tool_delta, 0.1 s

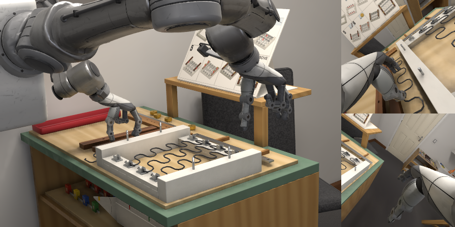R 186 357 1217, 0 100 0, 82 0 57, 104, tips 9 -10 133, 26 112 135, 7 113 135, -11 43 72. L -170 525 1687, 0 100 0, -81 0 -58, 65, tips 12 -10 134, 26 -91 135, 7 -91 135, -11 -44 71. Base. Camera 592, -1 26 96, 100 5 0

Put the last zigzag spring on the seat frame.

R500500500t500500500r500500501 L501499518500501500501t499501500i500500500m500500500r500500500 B500500500
